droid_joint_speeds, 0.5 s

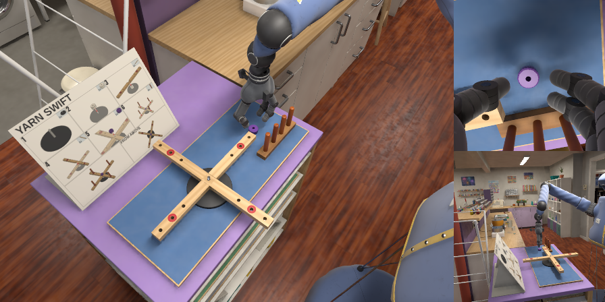R joints 124 29 -127 112 -62 20 -78, 721 -147 76, 0 0 -100, -40 -92 0, 46, tips 0 -35 176, 15 34 178, -15 34 178. Torso joints 592. Camera 408 523 908, 31 -50 -81, -85 -53 0

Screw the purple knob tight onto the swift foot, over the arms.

[-0.07, -0.01, -0.01, -0.01, 0.03, -0.06, 0.01, 0.70, 0.000, 0.000, 0.000, 0.000, 0.000, 0.000, 0.000, 0.000, 0.000, 0.000]
